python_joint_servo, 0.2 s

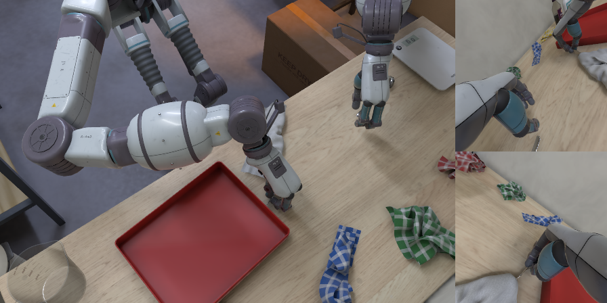R joints 112 43 -70 107 54 -84 56, 808 -131 875, -4 0 -100, 100 4 -4, 0, tips 8 49 151, 29 54 150, 6 66 154. L joints 110 54 -61 111 71 -74 25, 767 180 925, 0 0 -100, -87 49 0, 36, tips 21 -30 153, 30 -86 155, 6 -86 154. Torso joints 279. Base. Camera 1069 -467 1790, -41 29 -87, 58 82 0
right.servo_j([1.954, 0.759, -1.214, 1.865, 0.942, -1.463, 0.986])
right.gripper.move(0.000)
right.move_thumb(0.008, 0.049, 0.151)
right.move_index(0.029, 0.054, 0.150)
right.move_middle(0.006, 0.066, 0.154)
left.servo_j([1.916, 0.934, -1.070, 1.936, 1.233, -1.288, 0.429])
left.gripper.move(0.036)
left.move_thumb(0.021, -0.030, 0.153)
left.move_index(0.030, -0.086, 0.155)
left.move_middle(0.006, -0.086, 0.154)
torso.move(0.279)
base.move(0.000, 0.000, 0.000)

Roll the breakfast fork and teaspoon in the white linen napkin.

right.move_thumb(0.035, 0.078, 0.139)
right.move_index(0.029, 0.048, 0.147)
right.move_middle(0.008, 0.045, 0.140)
left.servo_j([1.925, 0.923, -1.073, 1.948, 1.249, -1.291, 0.416])
left.gripper.move(0.035)
left.move_thumb(0.022, -0.030, 0.153)
